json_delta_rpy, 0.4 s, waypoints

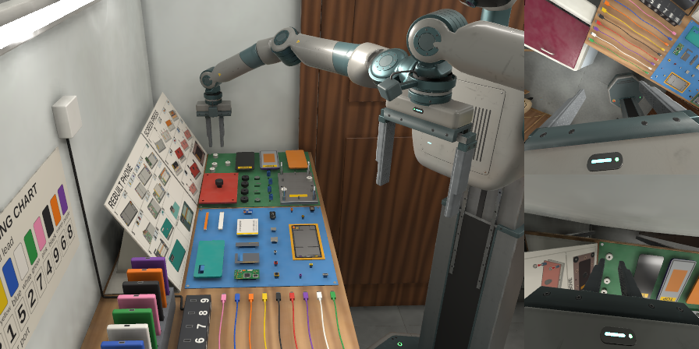R 206 -944 63, 1 2 -100, -78 62 1, 33. L 500 152 426, 0 0 -100, 0 -100 0, 128. Base. Camera 1152 577 843, -54 -70 -46, -79 62 -2

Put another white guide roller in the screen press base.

{"right": {"position": {"x": 2.3, "y": -7.5, "z": -46.2}, "rotation": {"roll": -1.1, "pitch": 0.2, "yaw": -0.4}}, "left": {"position": {"x": -0.3, "y": 0.3, "z": 0.0}}, "base": {"forward": 0.0, "left": -0.1, "turn_left": 0.0}}
